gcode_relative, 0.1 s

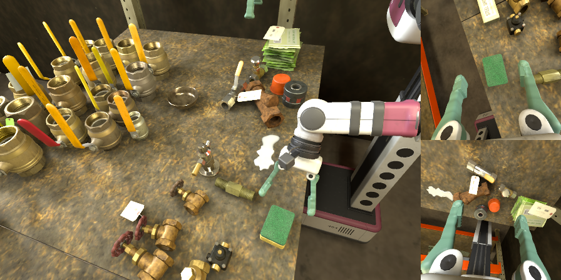R 523 65 344, 0 0 -100, 0 -100 0, 100. L 304 601 124, 8 57 -82, 99 -14 0, 100. Camera 332 928 677, 28 -61 -74, -94 -34 -8

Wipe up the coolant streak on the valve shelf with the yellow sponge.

G4 P0
